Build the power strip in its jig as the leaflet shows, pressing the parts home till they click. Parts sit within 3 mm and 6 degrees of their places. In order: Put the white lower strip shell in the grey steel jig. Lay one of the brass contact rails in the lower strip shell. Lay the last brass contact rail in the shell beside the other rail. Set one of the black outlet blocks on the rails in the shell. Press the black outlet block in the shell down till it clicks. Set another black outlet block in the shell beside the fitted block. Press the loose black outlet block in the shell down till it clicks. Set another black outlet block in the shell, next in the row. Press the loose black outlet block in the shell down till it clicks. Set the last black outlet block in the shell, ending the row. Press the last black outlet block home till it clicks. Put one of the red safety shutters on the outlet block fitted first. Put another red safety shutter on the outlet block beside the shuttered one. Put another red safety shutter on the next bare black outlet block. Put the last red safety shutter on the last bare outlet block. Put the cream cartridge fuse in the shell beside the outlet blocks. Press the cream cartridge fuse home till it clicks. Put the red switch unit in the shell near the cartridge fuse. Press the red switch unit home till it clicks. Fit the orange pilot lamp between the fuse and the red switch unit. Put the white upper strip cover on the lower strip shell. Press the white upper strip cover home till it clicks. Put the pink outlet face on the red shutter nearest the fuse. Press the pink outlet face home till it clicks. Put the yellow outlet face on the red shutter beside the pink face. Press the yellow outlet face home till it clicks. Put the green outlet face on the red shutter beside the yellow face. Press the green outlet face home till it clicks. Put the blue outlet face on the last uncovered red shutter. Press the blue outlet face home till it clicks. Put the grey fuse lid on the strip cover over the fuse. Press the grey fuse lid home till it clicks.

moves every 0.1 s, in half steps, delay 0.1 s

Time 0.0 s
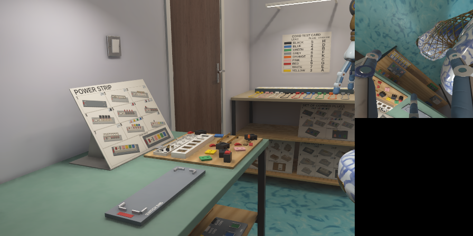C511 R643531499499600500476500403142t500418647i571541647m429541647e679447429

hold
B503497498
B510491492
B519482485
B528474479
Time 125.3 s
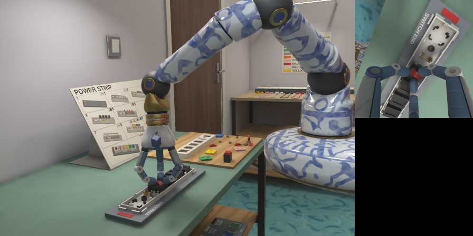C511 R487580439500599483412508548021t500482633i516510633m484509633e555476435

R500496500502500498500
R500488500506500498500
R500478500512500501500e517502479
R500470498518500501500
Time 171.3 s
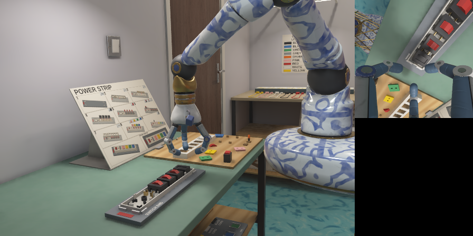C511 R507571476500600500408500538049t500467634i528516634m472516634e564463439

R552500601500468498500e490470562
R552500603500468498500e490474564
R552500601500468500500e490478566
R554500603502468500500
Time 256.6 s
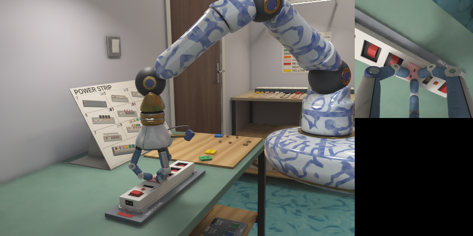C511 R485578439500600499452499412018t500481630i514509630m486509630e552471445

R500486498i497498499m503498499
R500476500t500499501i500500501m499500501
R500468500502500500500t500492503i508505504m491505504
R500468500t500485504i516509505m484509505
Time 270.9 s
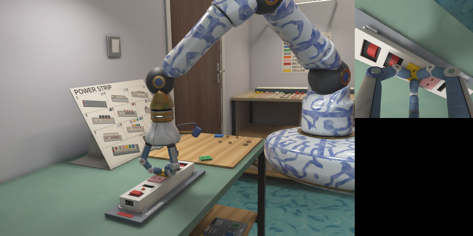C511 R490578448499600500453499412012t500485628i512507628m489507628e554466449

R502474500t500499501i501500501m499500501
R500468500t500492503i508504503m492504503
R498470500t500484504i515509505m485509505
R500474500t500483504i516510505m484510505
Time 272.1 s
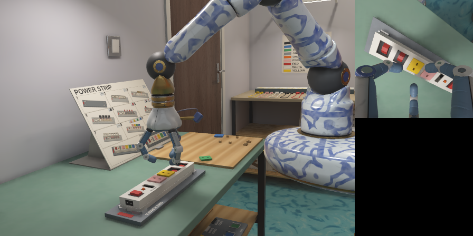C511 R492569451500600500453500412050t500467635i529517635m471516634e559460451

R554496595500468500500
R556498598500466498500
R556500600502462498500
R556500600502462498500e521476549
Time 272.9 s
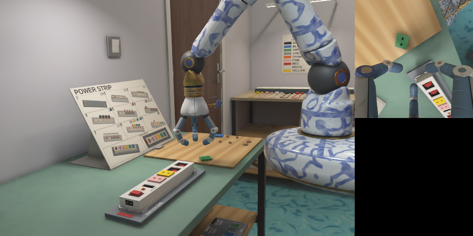C511 R514569491500600499501499400051t500467635i529517635m471516634e568447474

R529544552502478500500
R518548529502488500500
R507542510
R502530504
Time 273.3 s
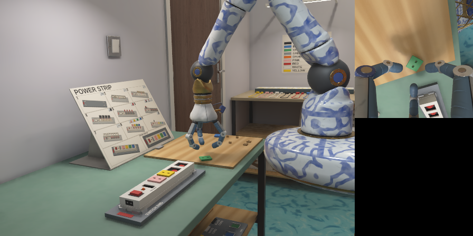C511 R521577503500600500518500402051t500467635i529517635m471516634e565449482

R500516500
hold
hold
hold
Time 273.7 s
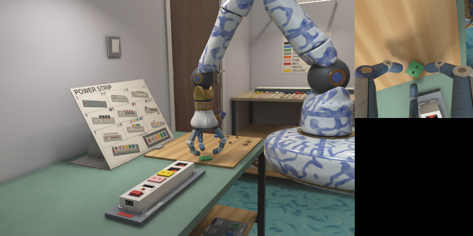C511 R521581504500600500518500402051t500467635i529517635m471516634e562451483

R500506500
R500514500
R500518500
R498516500
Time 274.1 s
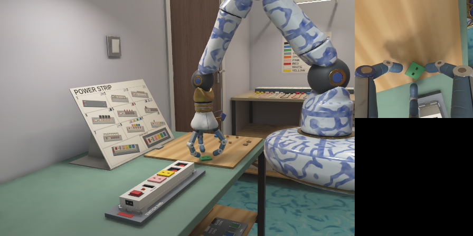C511 R521583504500600500518500402051t500467635i529517635m471516634e561452483

R500514498
R500512500
R500506500
R500502500
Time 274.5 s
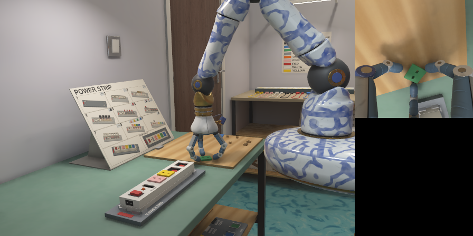C511 R521586504500600500518500402051t500467635i529517635m471516634e559454484

hold
Rt500505498i496498498m504498498
hold
hold
Ri496498500m505497500
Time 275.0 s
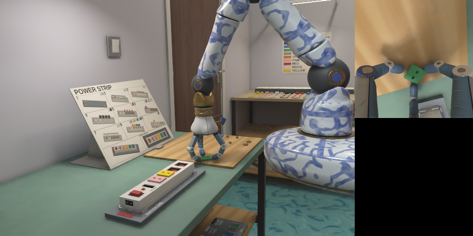C511 R521586503500600500518500402044t500470633i526515633m474515633e558454484

Ri495497500
Rt500498501i499500500m501500500
Ri497498498m503499498
Rt500501499i494497496m506497496
Rt500503498i492496495m508496495
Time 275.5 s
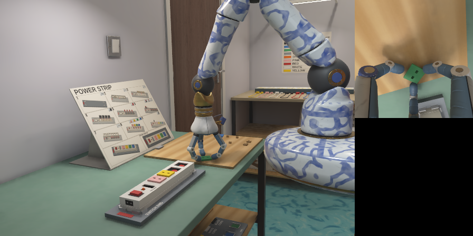C511 R521586503500600500518500402042t500470633i525513633m475513633e558454484

hold
hold
hold
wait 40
R500492500
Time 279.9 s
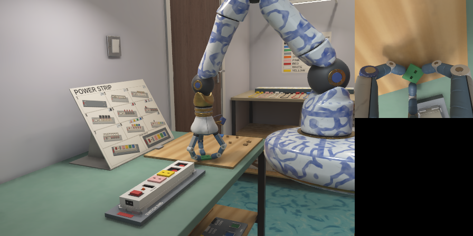C511 R521586503500600500518500402039t500473631i525511632m475511632e558454484

R500482500
R500468500
R500456500
R500454500
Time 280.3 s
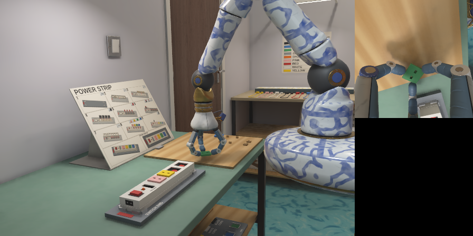C511 R521581503500600500518500402039t500473631i525511632m475511632e561452483

R500460500
R500474502e515490489
R500488500
hold
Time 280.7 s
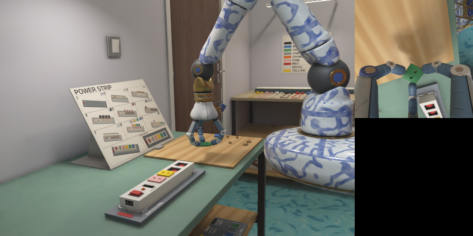C511 R521574504499600500518500402039t500473631i525511632m475511632e567448481

hold
hold
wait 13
R493492488500502500500
R484486471500506500500
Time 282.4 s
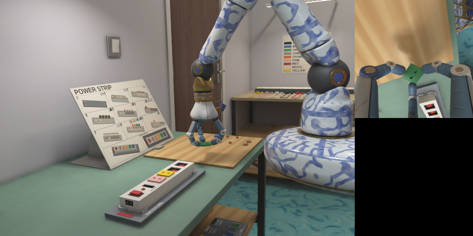C511 R521574503500600500518500402039t500473631i525511632m475511632e567448481

R467488444500520500500
R455494421500536500500
R449498409500544500500
R448498403500548500500
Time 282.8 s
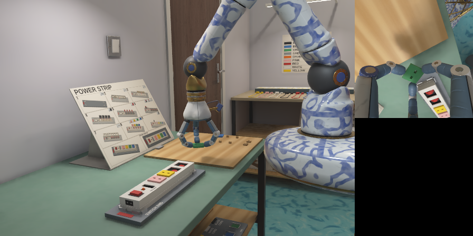C511 R514572490500600500499500400039t500473631i525511632m475511632e566448475

R446500405498548500500e480526437
R448500407498546500500
R453502417498542500500
R462502432498534500500
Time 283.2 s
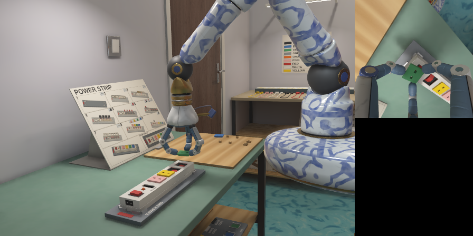C511 R503572470501600500466500406039t500473631i525511632m475511632e562454461

R471506448498522502500
R478508463500512502500
R487512477
R491514485
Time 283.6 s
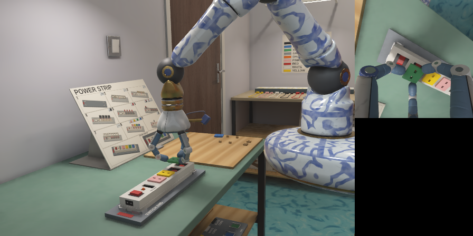C511 R497573460501600499452500412039t500473631i525511632m475511632e559458455

R496510494
hold
hold
hold
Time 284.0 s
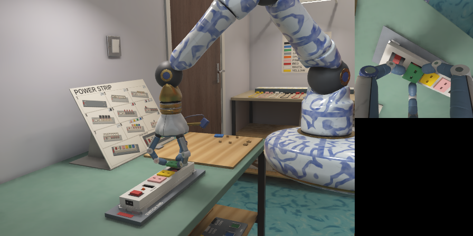C511 R496575458500600499452500412039t500473631i525511632m475511632e558460454

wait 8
R500500500
R500504500
R500506500
R500510500498498498500
R500510500
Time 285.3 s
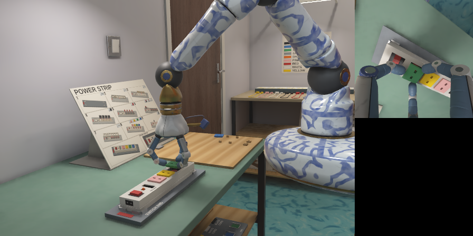C511 R496576458500600499452499412039t500473631i525511632m475511632e557460454

R500510502500500500500
R500508500
R500504500
hold
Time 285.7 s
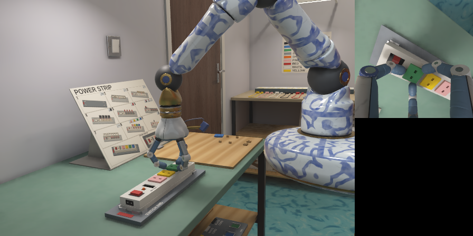C511 R496578458501600499453499412039t500473631i525511632m475511632e556461454

hold
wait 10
Rt500499501i494500498m506500498
Rt500497501i498502500m502502500
Rt500496501i501504501m498504501
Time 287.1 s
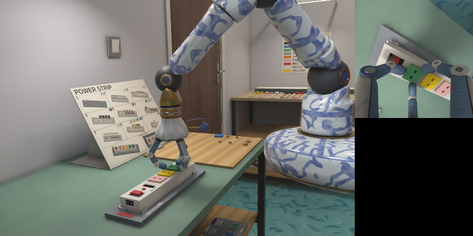C511 R496578458501600499453499412039t500472632i525511632m475511632e556462454

Ri502504501m498505501
Ri502504500
Ri501502500
R500494500
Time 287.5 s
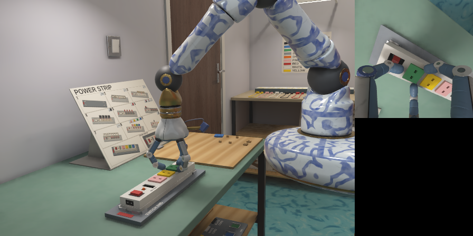C511 R496578458501600499453499412046t500469633i527516633m473516633e556462454

R500488500502500502500t500501500i498498500m503498500
R500490500t500507500i493495500m508495500
R500496498t500510500i490494500m510494500
R498500498t500506500i496498500m505497500
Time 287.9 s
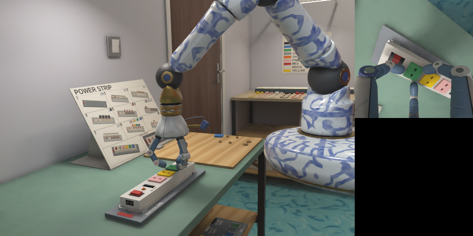C511 R496577458500600499453499412037t500473633i523513633m478513633e557461454

R498500498t500504500i495498500m504498500
R498500498t500502500i497498500
R498500498t500503500
R498504498t500500499i499499499m502499499
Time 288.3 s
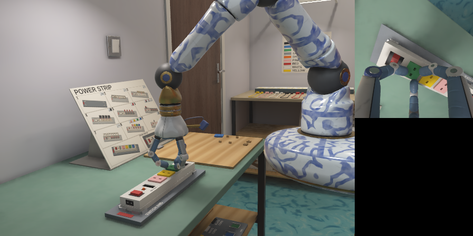C511 R496577458500600500453500412025t500479633i517510633m483510633e557461453

R500510500t500502498i496498497m505497497
R500514500t500500499i499499500m501499499
R502518500t500502500i497498499m503498499e494512492
R500522500t500503499i495497498m504497498
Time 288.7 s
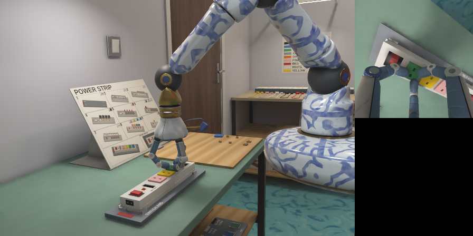C511 R495578458500600500453499412019t500480630i515508631m486508631e556462453

R500528500t500504500i494497498m505497498
Ri496498499
R502520498
R500508498i500500502m500500502
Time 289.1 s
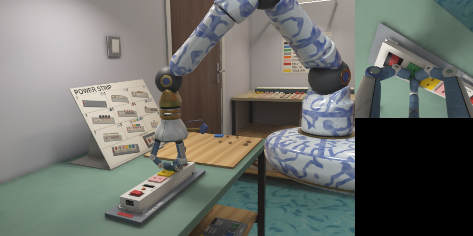C511 R495579458499600500453499412010t500484627i510506627m490506627e556463452

R500496498t500500503i502500502m498501502
R500488498t500499503i503501503m497501503
R500480498t500499502i503502502m497502502
R500470500t500496502i506504503m494503503
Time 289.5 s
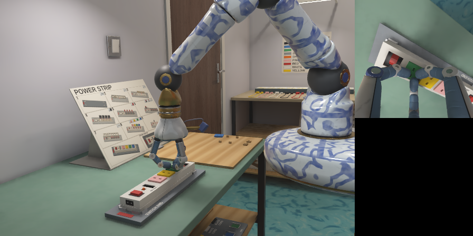C511 R495577458500600500453500412012t500484630i511506630m489507630e557462453

R500468502t500489503i512507504m488507504
R500472500t500484503i515509504m484509504
R500478500i513507502
R502488500
